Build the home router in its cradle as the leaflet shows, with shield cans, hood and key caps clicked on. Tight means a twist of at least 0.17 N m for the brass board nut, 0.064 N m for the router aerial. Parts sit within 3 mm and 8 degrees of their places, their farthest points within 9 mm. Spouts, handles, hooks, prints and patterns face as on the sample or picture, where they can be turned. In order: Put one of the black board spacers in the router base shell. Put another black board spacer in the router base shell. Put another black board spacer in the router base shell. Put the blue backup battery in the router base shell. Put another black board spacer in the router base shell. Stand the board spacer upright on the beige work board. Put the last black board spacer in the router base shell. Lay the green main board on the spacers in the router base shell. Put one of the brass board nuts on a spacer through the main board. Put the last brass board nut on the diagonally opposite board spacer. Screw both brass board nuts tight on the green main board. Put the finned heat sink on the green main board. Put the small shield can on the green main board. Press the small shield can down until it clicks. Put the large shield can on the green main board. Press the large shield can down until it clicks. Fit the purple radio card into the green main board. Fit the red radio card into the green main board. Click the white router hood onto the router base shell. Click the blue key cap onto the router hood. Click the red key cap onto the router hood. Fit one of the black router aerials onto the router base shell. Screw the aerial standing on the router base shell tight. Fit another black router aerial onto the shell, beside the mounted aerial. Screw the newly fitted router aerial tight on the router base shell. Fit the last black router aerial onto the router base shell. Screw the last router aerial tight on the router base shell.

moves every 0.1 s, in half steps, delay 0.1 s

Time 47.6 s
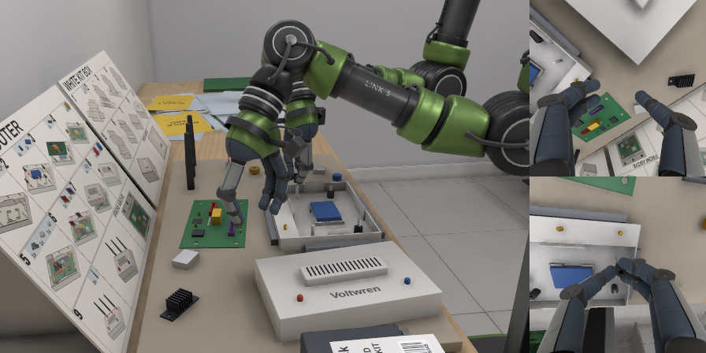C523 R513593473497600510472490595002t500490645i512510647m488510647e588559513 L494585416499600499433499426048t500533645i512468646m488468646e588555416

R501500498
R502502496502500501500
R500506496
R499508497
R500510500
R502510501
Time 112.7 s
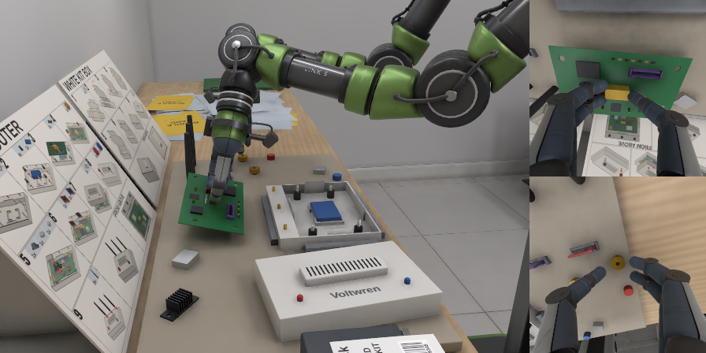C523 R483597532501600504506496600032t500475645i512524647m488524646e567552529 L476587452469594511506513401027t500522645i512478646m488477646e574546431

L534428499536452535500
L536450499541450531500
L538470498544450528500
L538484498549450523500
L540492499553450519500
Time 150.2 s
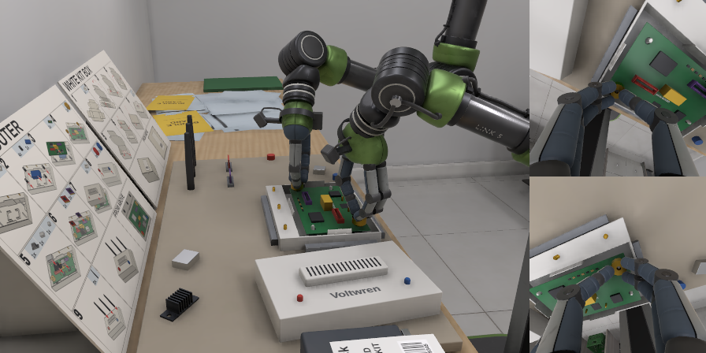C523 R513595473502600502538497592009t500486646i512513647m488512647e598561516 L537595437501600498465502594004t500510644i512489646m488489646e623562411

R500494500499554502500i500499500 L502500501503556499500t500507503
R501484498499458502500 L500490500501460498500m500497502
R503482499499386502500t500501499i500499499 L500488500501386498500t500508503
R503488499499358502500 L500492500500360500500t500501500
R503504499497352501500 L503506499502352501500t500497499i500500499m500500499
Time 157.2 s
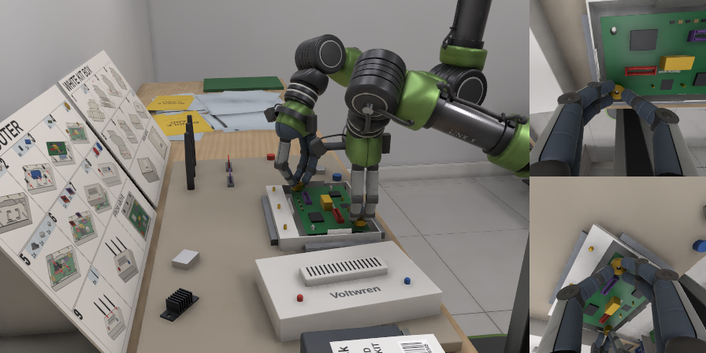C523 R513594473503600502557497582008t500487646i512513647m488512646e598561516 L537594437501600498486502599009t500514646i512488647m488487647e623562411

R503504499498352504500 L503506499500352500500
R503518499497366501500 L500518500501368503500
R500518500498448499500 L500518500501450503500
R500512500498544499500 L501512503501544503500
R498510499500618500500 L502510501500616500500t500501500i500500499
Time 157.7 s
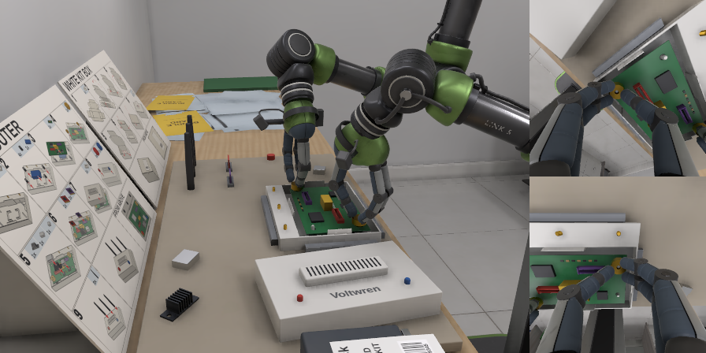C523 R513595473500600502480498598008t500487646i512511646m488512646e590560515 L537595437502600499419502559008t500512645i512487647m488487647e631561409

R500510500500644500500i500502501m500500501 L504508502500644500500
R500510500500652500500 L504508502502652501500t500502500i500501499
R498508499499636502500 L504506502503638499500t500502501
R501498498499554502500i500503502 L502496501503556499500
R501488498497458501500i500504502 L500486500501460498500m500502500
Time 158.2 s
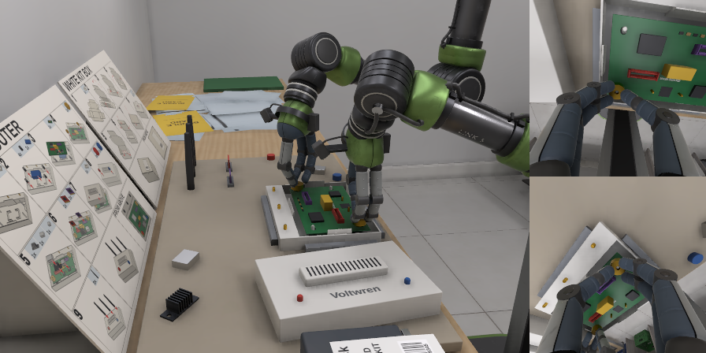C523 R513595474503600502571497571007t500487646i512511646m488512646e600561517 L537595437499600498504502600008t500513645i512487646m488487647e619562411

R503486499497386501500m500501501 L498486499501386498500i500501500
R503490499496358503500 L500490500500360500500
R503504499496352503500i500499500 L502506501500352500500
R503518499497368501500 L502516501501368503500t500499500m500499500
R501518498497450501500i500499499 L500518500501450503500m500499500
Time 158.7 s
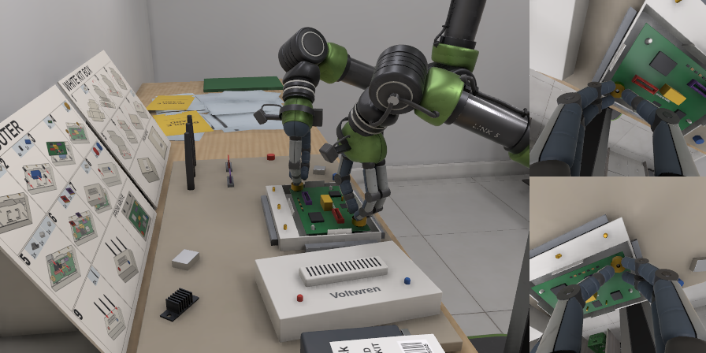C523 R513594473500600502496498600009t500487646i512513647m488513647e591560515 L537595437503600498429503570009t500514646i512488646m488489647e630562409

R498510499500544500500 L502514501502546501500
R498508499500616500500m500499500 L501512503500616500500
R497508501501644498500i500499500 L501512503502644501500
R499506502500652500500i500499500 L504510502502652501500m500499502
R499504502499636502500t500499500m500499499 L504508502503638499500
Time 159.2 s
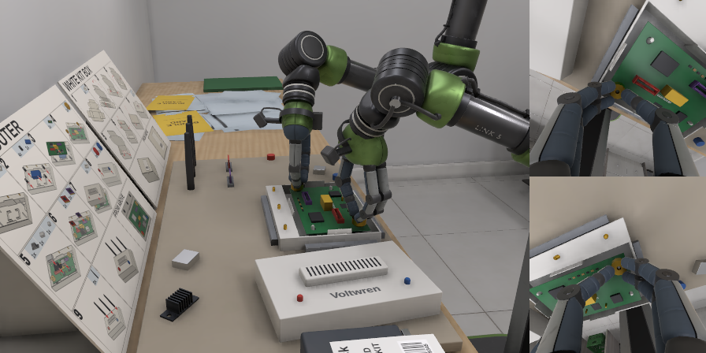C523 R513595473502600502538497592009t500487646i512513647m488513647e598561516 L537595437501600497465503594008t500513646i512488646m488489645e623562411

R500494500499554502500i500499500 L502498501503556499500m500498503
R500486500499458502500 L499490502503460499500
R502484501499388502500i500498500 L499488502502386501500
R503488499498360504500i500499500 L500492500502358501500
R503504499496352503500 L503506499500352500500m500500499
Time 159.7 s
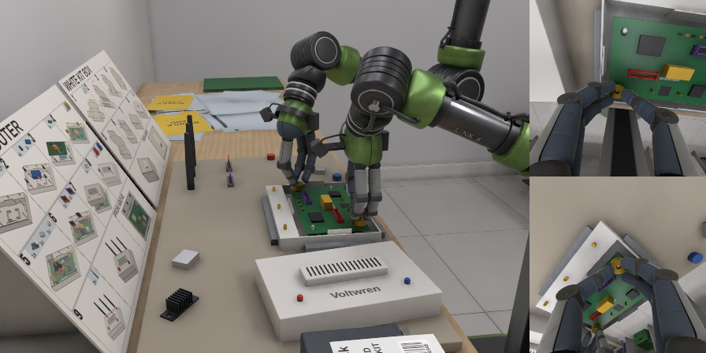C523 R513594474502600502539497592008t500486645i512512647m488512646e596561516 L537594437502600498466503594008t500513646i512488646m488487648e626562410

R504516497497366501500 L500518500501368503500
R500518500498448499500m500500501 L499518502501452503500
R498512499500544500500 L501510503501546503500
R498512499501618498500 L504508502500616500500
R500510500500644500500i500502501 L504508502500644500500t500502500m500501499
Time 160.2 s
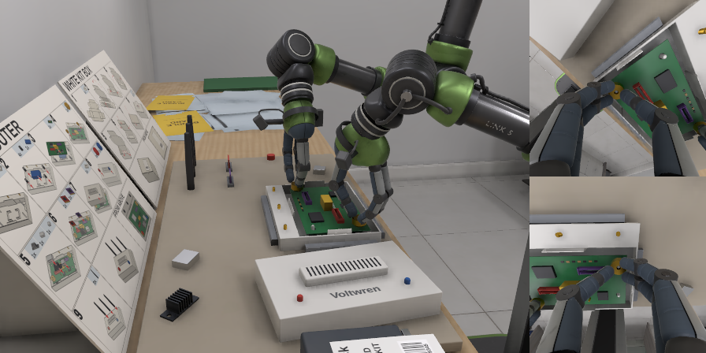C523 R513595474500600502496498600008t500486645i512510646m488512646e593560515 L537595437501600499430502571008t500512645i512487647m488487647e629562410

R500510500500652500500 L504508500503652499500t500502501m500501500
R500510500499644502500i500503501m500501501 L504508500503646499500t500502501
R498510499498602504500 L503506499503604499500m500502500
R499508497498554504500t500501500i500504502 L502506501501556498500t500502502
Ri500504502
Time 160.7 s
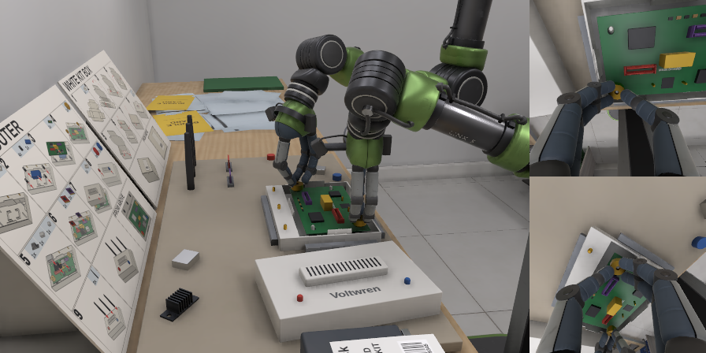C523 R513595474503600501579497561008t500486645i512511646m488512646e601562517 L537595437499600498517502599008t500513645i512488646m488487647e617562411

R500510500499506502500 Lt500503502
Ri500504502 Lt500503501
R500508500499494502500m500501502 L500506500501494498500
R503498499499452502500 L500496500500454500500
R503488499500406500500 L500486500500406500500t500503501
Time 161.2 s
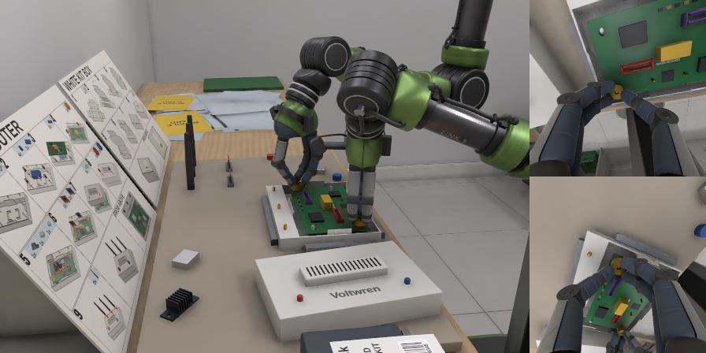C523 R513595474502600501580497560008t500487645i512512646m488512646e601562517 L537595437500600498518502598008t500513645i512488646m488487647e617562411

R503488499499370502500 L500486500500368500500t500503501m500502499
R503490499497354501500i500501500m500501500 L500490500502354501500m500500499
R503504499497350501500i500498499m500500499 L500506500502352501500t500499500m500499500
R503516499497366501500m500499499 L500518500501368503500
R501518498497450501500 L502518501501450503500t500498499
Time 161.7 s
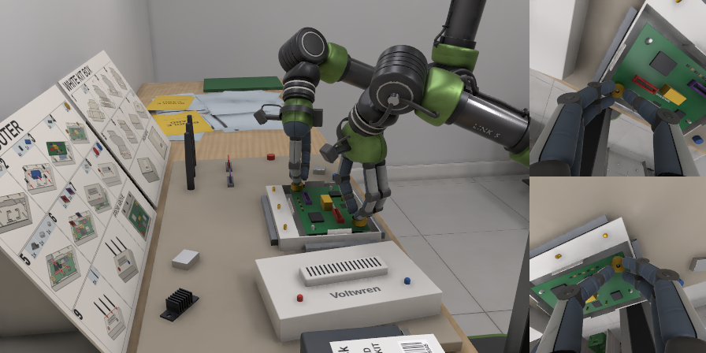C523 R513594473500600503496497600009t500487645i512514647m488513647e590560515 L537595436503600499429503570010t500515646i512488646m488488646e631562409

R500510500498544499500 L504512502499546502500
R497506501500618500500t500499500 L503512504500618500500
R499506502500644500500i500498499 L501510503500644500500m500499502
R499504502500652500500 L501510503502652501500m500498503
R497502501499636502500 L502508501504636502500
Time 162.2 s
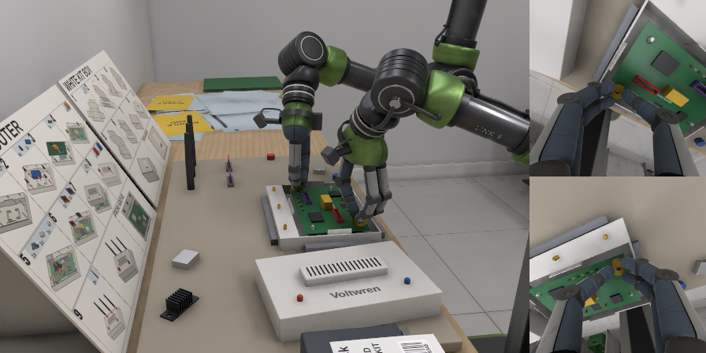C523 R513595473501600502528497596008t500487645i512513647m488512647e596561516 L537595437502600497455503589008t500514645i512488646m488489645e626562410

R498492499499554502500i500499500 L500498500504556500500m500497503
R501484498499458502500t500500501 L499490502503460499500m500496503
R503482499499386502500i500498500 L497488501501388498500m500495503
R503488499499358502500 L500492500500360500500m500496502
R503504499497352501500i500500501 L502506501501352503500m500499500
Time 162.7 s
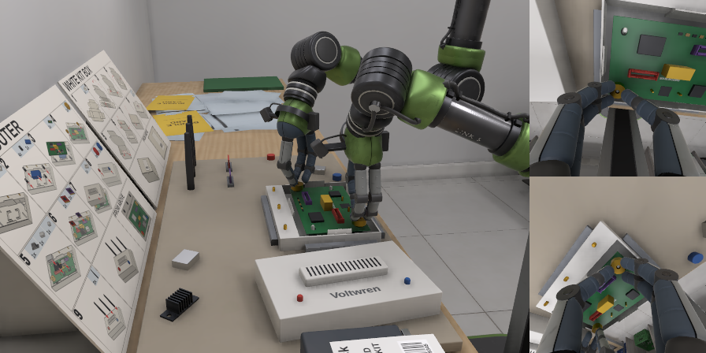C523 R513594474502600502539497592008t500486646i512512647m488512647e596561516 L537594437502600498466503594009t500513645i512488646m488486648e625562410

R503516499497366501500i500501500 L502518501501368503500m500501499
R501518498497450501500 L501518503501450503500
R500512500500544500500 L501510503502546501500m500501499
R500510500501618498500 L504508502500616500500t500501501m500502499
R500508500501644498500t500500499 L504508502500644500500
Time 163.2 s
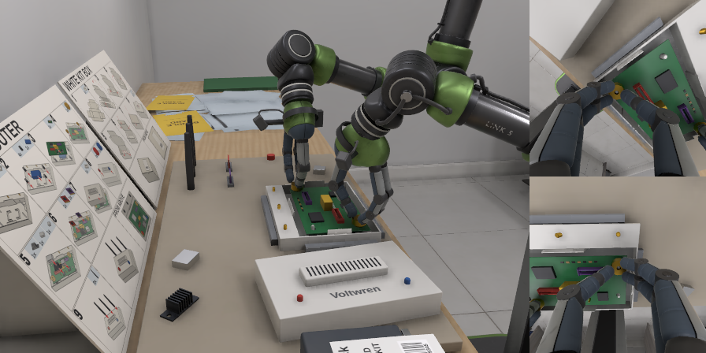C523 R513595474500600502496498600008t500486646i512511645m488512647e593560515 L537596437502600499430502571008t500512645i512487647m488487647e629562410

R500508500500652500500i500502502 L504508502502652501500
R500506500499636502500 L504506500503638499500
R501496498498554504500t500501500i500503503 L503496499503554499500t500502502i500501500
R504486497497458501500i500504503 L500486500501460498500m500502500
R504484497497386501500i500504503 L500484500501386498500
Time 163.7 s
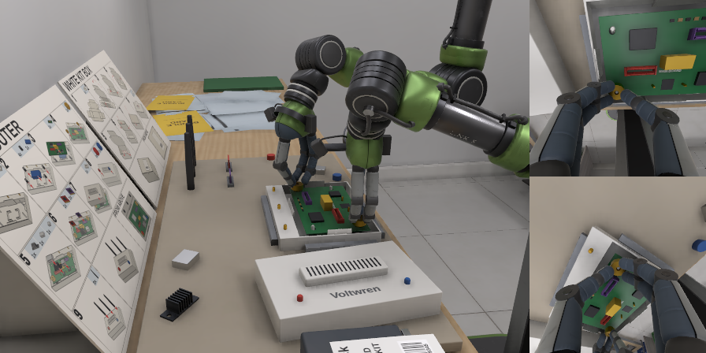C523 R513595474502600502570497572008t500486645i512511646m488512647e600562517 L537595437500600498502502600008t500513645i512488646m488487647e621562411

R503490499497358501500 L500490500501360498500m500501500
R503504499496352503500i500500499 L502506501500352500500t500499499
R503518499497366501500i500499499 L500518500501368503500m500499500
R501518498497450501500 L500518500501450503500
R500510500500544500500i500499499 L502510501501546503500
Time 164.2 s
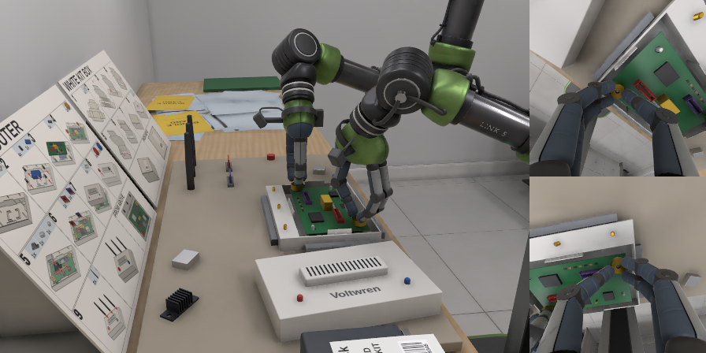C523 R513595473500600502486498599009t500487645i512513647m488512647e591560515 L537595437503600499423503563008t500513646i512488647m488488647e631562409

R500506500500618500500t500499500 L504510502500616500500i500501500
R497504501501644498500 L504508502500644500500
R497504501500652500500i500499500 L504508502503652499500t500501501m500501500
R497502501499636502500 L504506500503638499500
R500492500498554504500t500500501i500499500 L503496499503556499500
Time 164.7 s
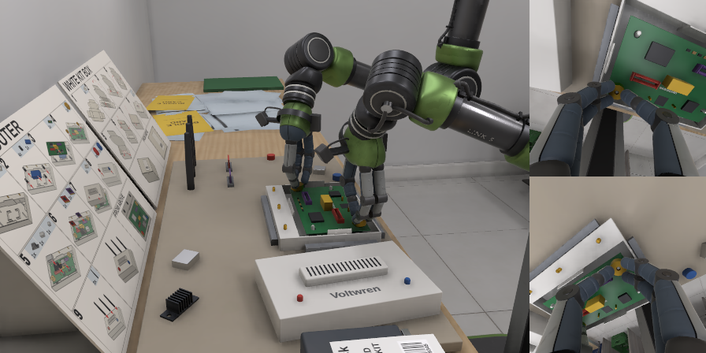C523 R513596474503600502558497582009t500487645i512513646m488512647e600561517 L537596437500600498486502599008t500513645i512488647m488487646e621562411

R503482499498458504500 L500486500501460498500t500502501
R503482499499386502500m500500499 L500486500501386498500
R503488499499358502500 L500490500500358500500
R503504499499352502500 L503506499500352500500t500499500
R503516499497368501500 L500518500501368503500
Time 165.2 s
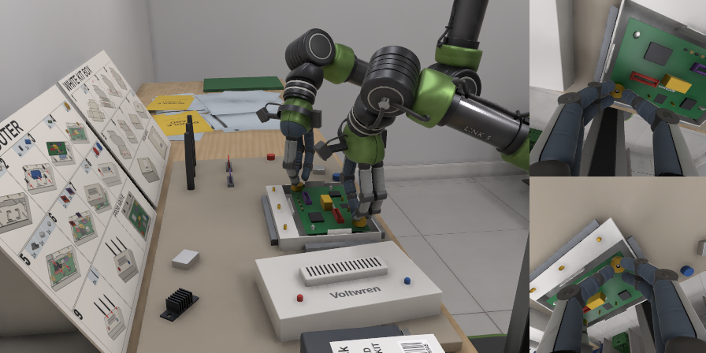C523 R513594473501600502518497598008t500486646i512512646m488512646e593561515 L537594437502600498446503584009t500514646i512488647m488488647e629562410

R501518498497450501500 L499518502501450503500
R498512499498544499500 L501512503501546503500
R498510499501616498500i500501501m500500501 L504510502500616500500m500501500
R500508500501644498500 L504510502500644500500
R502508501500652500500t500500499 L504510500501652498500t500502501
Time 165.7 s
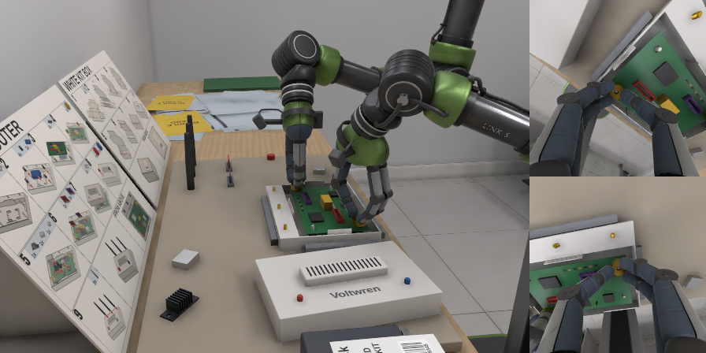C523 R513595473501600502517498599008t500486646i512510645m488513647e596561516 L537595437501600498445502584008t500512645i512487647m488487647e627562410

R500506500499636502500i500504503 L504508500501638498500i500501499
R501496498499554502500 L503498499503556499500
R504486497497458501500t500501500i500505504 L500488500501460498500t500502501i500501499
R504484497497388501500i500506503 L500486500501386498500
R504490500497360501500 L500490500500360500500
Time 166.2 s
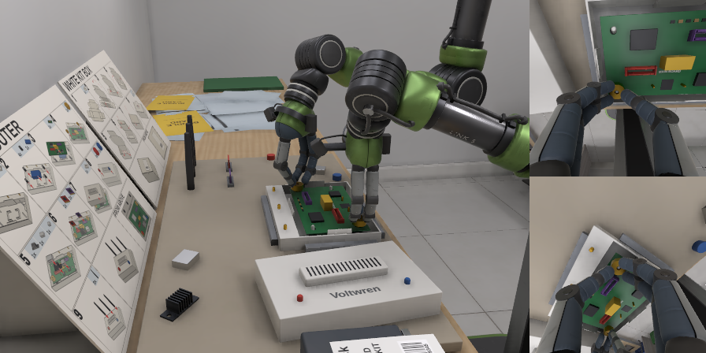C523 R513594473503600502557497582009t500487645i512512647m488513647e598561516 L537595437501600498486502599009t500514646i512488646m488488647e623562411

R503504499497352501500i500500499 L502506501500352500500
R503516499497366501500i500498499 L500518500501368503500t500499500i500500501
R500516500497448501500i500498499 L500518500501450503500
R498510499500544500500 L502512501501546503500
R498506499500618500500 L504510502500616500500
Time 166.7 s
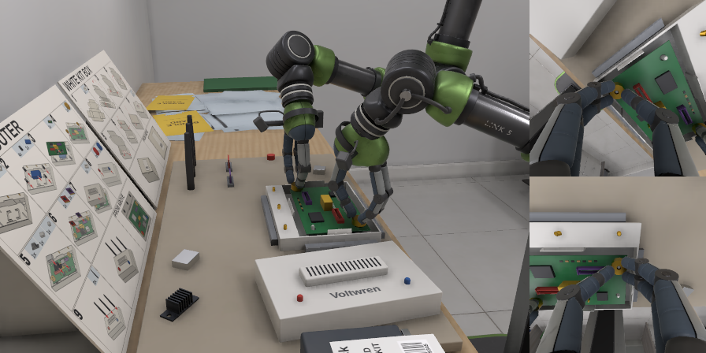C523 R513596473500600502480498598009t500487645i512513647m488513647e591560515 L537595437502600499419502559009t500513646i512487647m488487647e631561409

R497504501500644500500i500499499 L504510502500644500500
R499504502500652500500 L504510502502652501500
R499502502499636502500t500499500m500499499 L504508502503638499500
R500492500499554502500i500499500 L502498501503556499500
R501482498499458502500 L500488500501460498500m500501500
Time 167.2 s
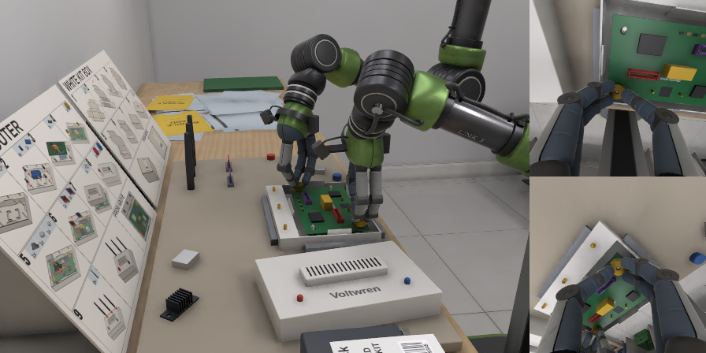C523 R513596474503600501571497571009t500486645i512513646m488512647e601562517 L537595437499600498504502600009t500513646i512488647m488487647e619562411

R503482499499386502500t500500501 L498486499501386498500
R503488499498358504500 L500490500500358500500t500500499
R503504499498352504500t500501500 L503506499502352501500
R503516499497366501500 L500518500501368503500
R500518500498450499500 L500518500501450503500
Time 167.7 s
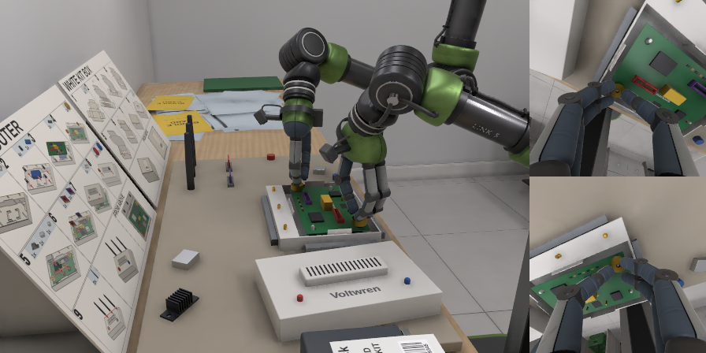C523 R513594473500600502496498600008t500486646i512512646m488512646e591560515 L537595437503600499429503570008t500513645i512488647m488488647e631562409

R498512499498544499500m500501501 L501510503501546503500t500500501
R498510499500618500500i500501501 L504508502500616500500
R500510500501644498500 L504508502500644500500i500500499
R500510500500652500500 L504508502503652499500
R500508500499644502500i500503502 L504508502503646499500t500502501
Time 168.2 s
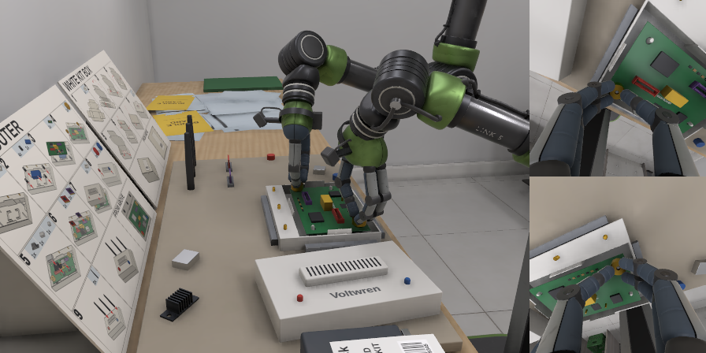C523 R513595474502600502538497592007t500487645i512510645m488511646e598561516 L537596437500600497465503594008t500512645i512487647m488487647e624562411

R498508499498602504500i500504502 L503508499503604499500
R498508499498554504500m500502502 L503508499503556499500m500502499
Ri500504502 L502508501501520498500
R501508498499506502500i500504502 Lm500502499
Ri500504502 Lt500503502
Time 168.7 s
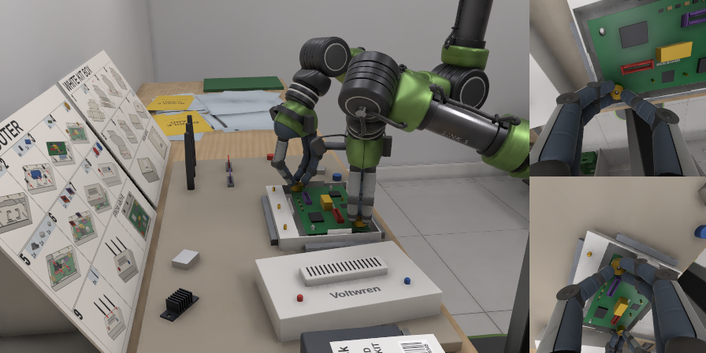C523 R513595474502600501581498558008t500487645i512511646m488512646e601562517 L537596437499600498520502598008t500512645i512487646m488487647e617562411

Ri500504502 Lm500503499
Ri500504502
R502508501499494502500 L503506499501494498500i500501501m500504500
R503498499500452500500 L501496498500452500500t500504502
R503488499500406500500i500504502 L500488500500406500500m500504499
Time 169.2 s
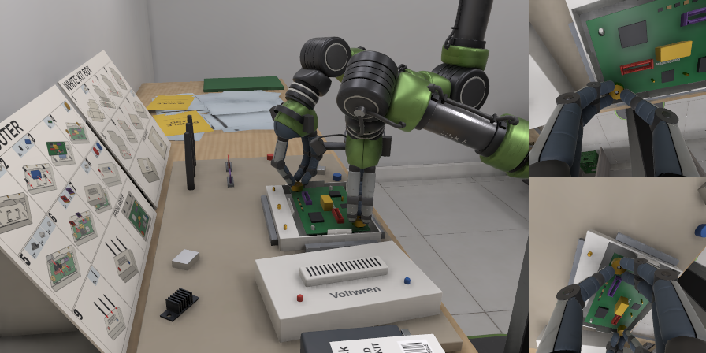C523 R513595473502600501580498560008t500487645i512512646m488512646e601562517 L537596437500600498518502598008t500512645i512488647m488487647e618562411

R503486499499368502500i500505502m500503502 L498486499500368500500m500504499
R503490499497354501500i500502500m500501500 L499490502500356500500m500501500
R503504499497350501500i500498499m500500499 L502504501500352500500t500499499m500499500
R503518499497368501500m500499499 L500518500501368503500t500498498m500498500
R500518500497450501500 L500518500501450503500t500498499
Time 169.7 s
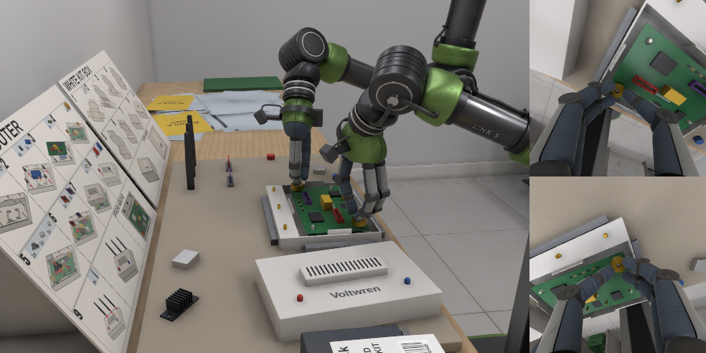C523 R513594473501600503507497600010t500487645i512515648m488513647e593561515 L537594437503600498437503578009t500516647i512488647m488490647e628562410

R500510500498544499500i500498499 L502514501501546503500
R497506501500616500500 L503512504500616500500
R497506501501644498500 L501510503502644501500m500498502
R499506502500652500500 L501510503502652501500
R499504502499636502500 L502508501504638502500t500499500m500497503
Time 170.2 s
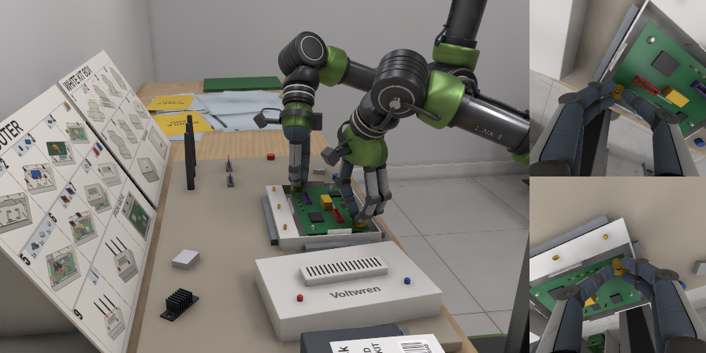C523 R513595473502600502538497592009t500487645i512513647m488512647e598561516 L537595437501600497465503594008t500514646i512488647m488490645e623562411

R500494500498554504500 L502498501502556501500
R501484498499458502500i500499500 L499490502503460499500m500496504
R503482499499388502500 L497488501501386498500
R503488499499360502500 L500492500502358501500
R503504499497352501500 L503506499502352501500m500499500
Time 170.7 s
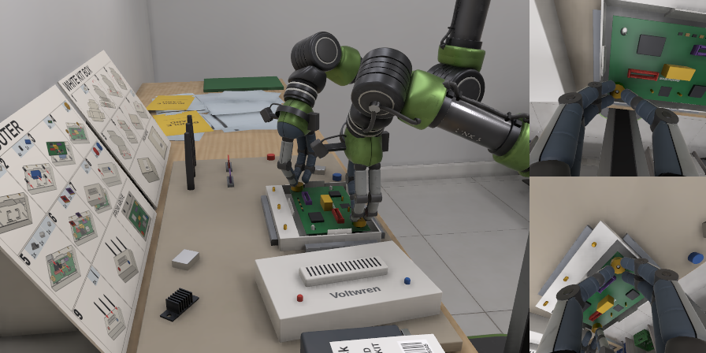C523 R513594473502600502539497592008t500487645i512512646m488512647e596561516 L537594437502600498466503594009t500513646i512488647m488486648e626562410

R503518499497366501500 L503518499501368503500m500501499
R500518500497448501500 L499518502501450503500m500502498
R500510500500544500500 L501512503499546502500t500501500
R498508499501618498500i500501501 L504510502500616500500i500500499
R500508500501644498500 L504510502500644500500t500503501
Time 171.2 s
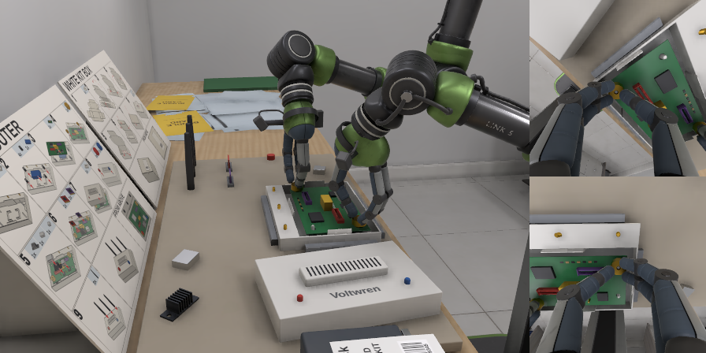C523 R513595474500600502496498600007t500487645i512510645m488512647e593560515 L537596437501600498429502571007t500511644i512487647m488487647e629562410

R500508500500652500500i500503502 L504508500503652499500
R500506500499636502500i500504502 L504506500503638499500t500503502
R501496498499554502500i500505503 L503496499503556499500t500504502m500502499
R503486499497458501500 L500488500501460498500
R504484497497386501500t500499500i500505503 L500486500501386498500t500504502
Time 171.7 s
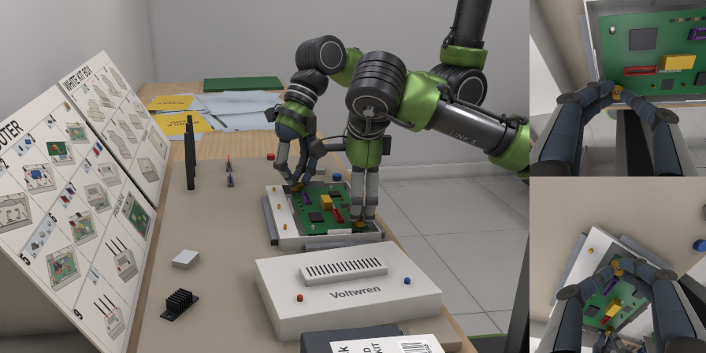C523 R513595474503600502570497572007t500487645i512510646m488513647e600562517 L537595437500600498502502600008t500513645i512487646m488487646e621562411

R504488500496360503500 L500490500500360500500
R503504499496352503500i500500499 L502504501500352500500t500499500m500500501
R503518499497366501500i500498499 L500518500499368502500t500498499
R500518500500448500500i500498499 L499518502501450503500
R498510499500544500500 L502512501501546503500
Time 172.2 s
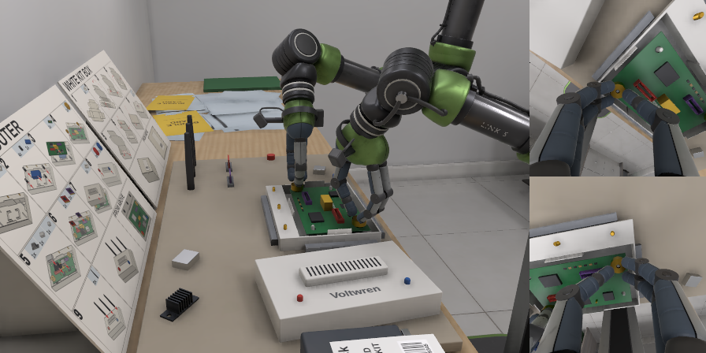C523 R513595473500600502479498598010t500486645i512513647m488513647e589560514 L537596437502600499418503557009t500514646i512487646m488488647e632561409

R500504500500618500500 L504508502500616500500i500501500
R500504500500646500500 L504508502500644500500
R499504502500652500500t500501501 L504508502503652499500t500499500i500501500
R497502501499636502500i500499500 L502504501503638499500
R500492500499554502500 L502494501503554499500
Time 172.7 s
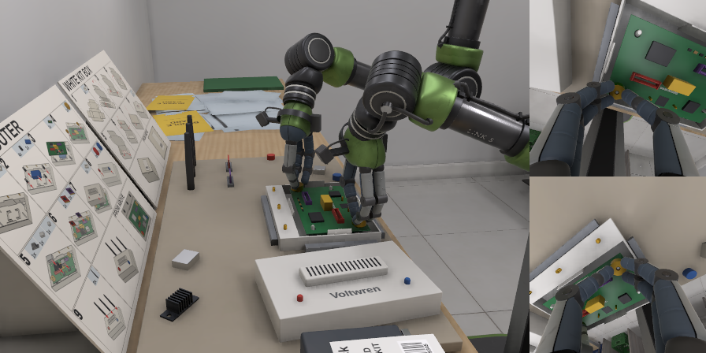C523 R513596474503600502558497582009t500486646i512513647m488512647e600561517 L537596437500600497486503599009t500514645i512487647m488488647e621562411

R501484498499458502500t500501500 L500486500503460499500i500502500
R503482499499386502500i500498499 L500486500501386498500i500501500
R503488499498358504500 L500490500500360500500t500499500m500500499
R503504499496352503500i500499500 L500506500500352500500
R503518499497366501500i500500501 L500518500501368503500
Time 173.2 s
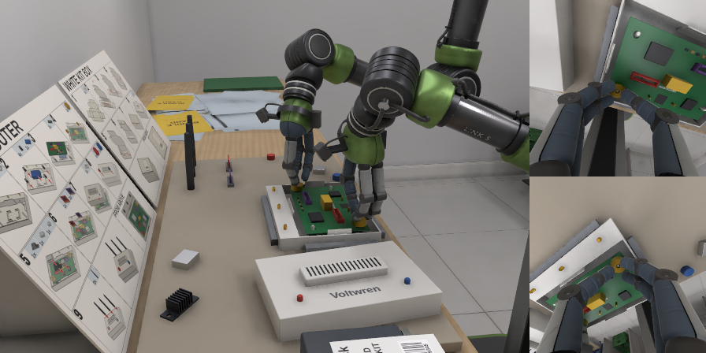C523 R513594473501600503518497598008t500487646i512512646m488513647e593561515 L537594437502600498446503584008t500513645i512488647m488488647e628562410

R501518498498450499500 L500518500501450503500
R500510500500544500500i500501500 L504512502501546503500t500501500m500500501
R500510500501618498500 L503512504500616500500
R500510500501644498500 L503512504500644500500m500500502
R500508500500652500500i500503502 L503512504502652501500
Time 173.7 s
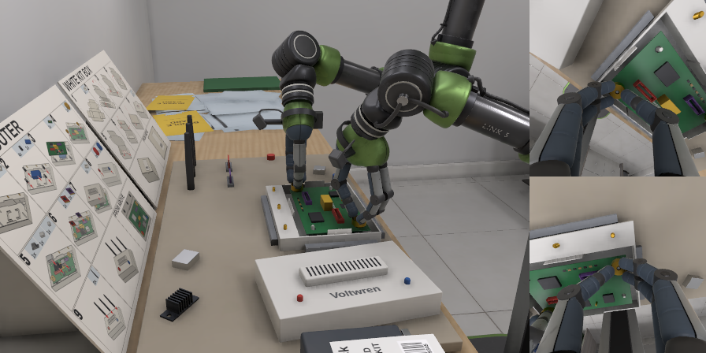C523 R513595473501600503517497598007t500487646i512510645m488513647e596561516 L537595437502600498445503584008t500513645i512488647m488489645e627562410

R499506502499636502500i500504502 L502508501504638500500m500499503
R500496500497554501500 L500498500504556500500m500498503
R503486499497458501500i500505503 L499490502503460499500
R503484499499386502500i500505503 L497488501500386500500m500496503
R503488499498358504500 L499492502500360500500
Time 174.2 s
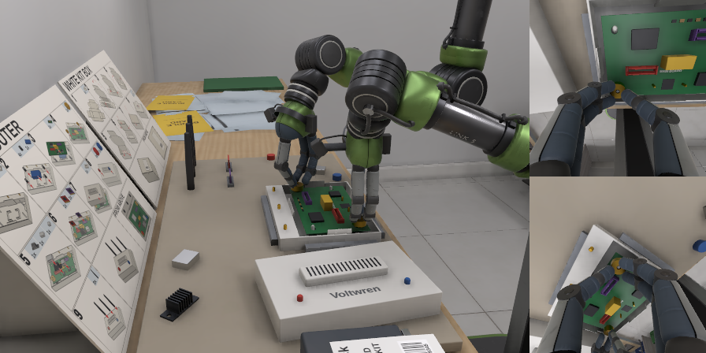C523 R513595473503600502557497582008t500487646i512513647m488513647e598561516 L537595437501600498486502599008t500514645i512488647m488489647e623562411

R503504499497352501500i500499500 L502506501502352501500m500499500
R503516499497368501500i500498499 L502518501501368503500m500501499
R500518500498450499500 L502518501501450503500
R500510500500544500500i500499499 L502510501501546503500
R500506500500616500500i500499499 L504508502500616500500m500501499
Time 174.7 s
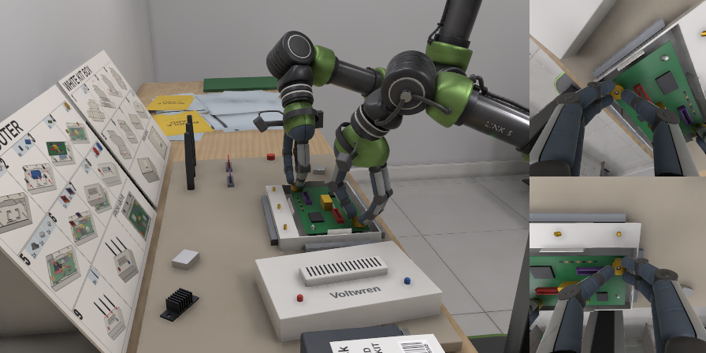C523 R513596473500600502481498598008t500487646i512513647m488513647e591560515 L537596437502600499419502559009t500513645i512487647m488487647e631561409

R499506502500644500500t500499500 L504508502500644500500
R499504502500652500500 L504508502502652501500
R499502502499636502500 L504506502503638499500
R500492500499554502500 L502496501503556499500
R501482498499458502500i500499500 L500486500501460498500t500501502
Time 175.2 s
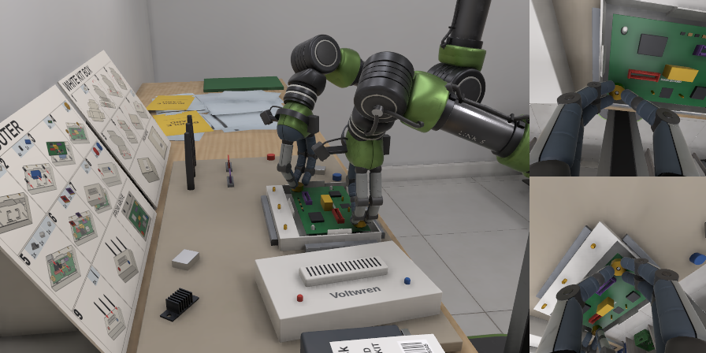C523 R513596474503600501571497571009t500487645i512513647m488512647e601562517 L537596437499600498503502600009t500513645i512487647m488487646e619562411

R503482499499386502500 L500484500501386498500
R503488499499358502500 L500488500501360498500t500500501
R503506499497352501500 L502506501500352500500t500499499
R503518499497368501500 L500518500501368503500
R501518498497450501500 L500518500501450503500
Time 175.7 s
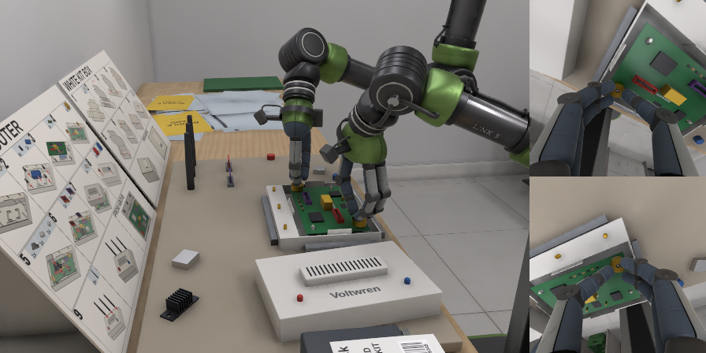C523 R513595474501600503496497600009t500486646i512512647m488512647e591560515 L537595437503600498429503570008t500513646i512488647m488488647e631562409

R500510500500544500500i500501500 L502510501501546503500
R498510499500616500500i500501501 L504510502500616500500i500501500
R500508500501644498500 L504508502500644500500t500501501
R500506500500652500500 L504508502503652499500
R500506500499644502500i500504503 L504508502503646499500
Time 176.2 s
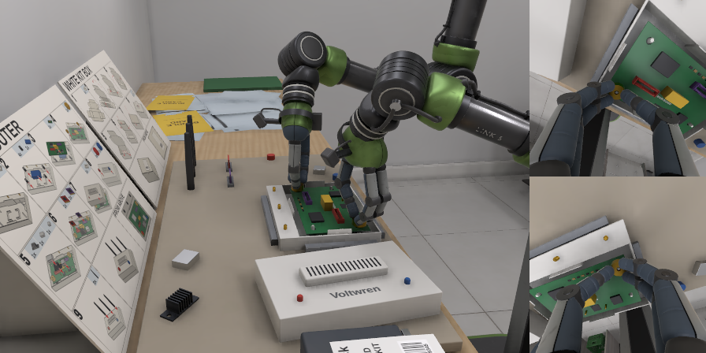C523 R513596474502600503538497592008t500486646i512510645m488513647e598561516 L537596437501600498465503594009t500513645i512487647m488487647e624562411

R500506500498604504500t500501500i500505503 L502506501503604499500t500501501m500501500
L500506500503558499500i500502499
R501506498i500506504 Lt500501501i500503499m500501500
Ri500507504 Lt500501501
Rm500498499 Li500504499
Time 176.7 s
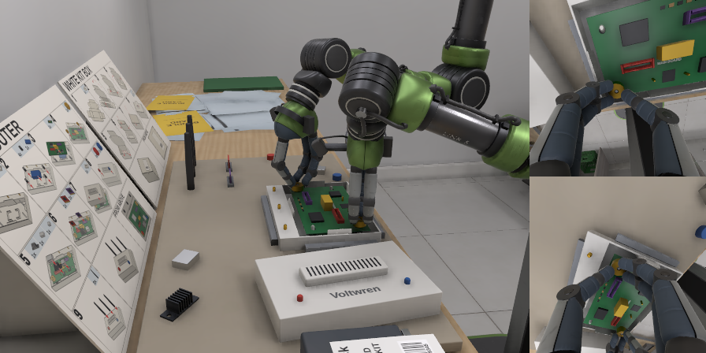C523 R513595474502600501581498558007t500487646i512509645m488513647e602562517 L538596437500600498520502598010t500514646i512485647m488488646e617562411

R501506498498494499500i500508504 Li500505498
R503496499498454499500
R504488497498406499500i500509504 Li500506498
R503488499500368500500i500509503
R501492498497354501500i500505501
